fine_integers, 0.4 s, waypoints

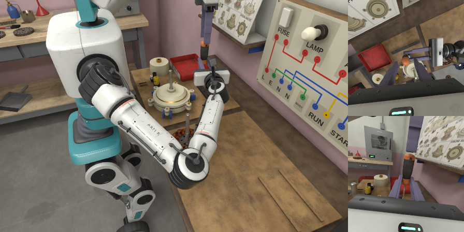R 475 -13 200, 27 96 -6, 96 -27 0, 27. L 475 -10 301, 0 0 -100, -28 -96 0, 56. Base. Camera 68 -761 649, 25 70 -67, 94 -35 -2
47494,-1290,19988,-14598,-11038,-13736,2658,47482,-1015,30138,31057,-4437,33,5575,0,0,0

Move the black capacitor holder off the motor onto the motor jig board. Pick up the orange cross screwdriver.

47503,-1287,20006,-14600,-11024,-13728,13,47602,-1042,22422,31053,-4412,34,5575,-7,5,3
